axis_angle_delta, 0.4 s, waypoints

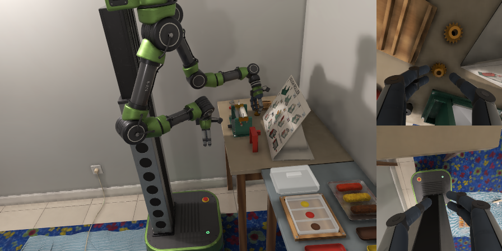R 203 -78 874, -1 -4 -100, 0 -100 4, 28, tips 0 -24 146, 12 22 147, -12 22 147. L 527 271 838, 0 -1 -100, 25 -97 1, 38, tips 0 28 146, 12 -27 147, -12 -27 147. Base. Camera 205 -1260 1659, -6 86 -50, 99 0 -12

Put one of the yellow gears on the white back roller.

right position: 0.0 0.0 0.0; rotation: -0.46 0.89 -0.02 0.1; gripper: 2.9; thumb: 0.0 0.0 0.0; index: 0.0 0.0 0.0; middle: 0.0 0.0 0.0
left position: -0.1 0.0 -2.4; rotation: 0.99 -0.11 0.03 0.5; gripper: 3.8; thumb: 0.0 0.0 0.0; index: 0.0 0.0 0.0; middle: 0.0 0.0 0.0
base: 0.0 0.0 0.0
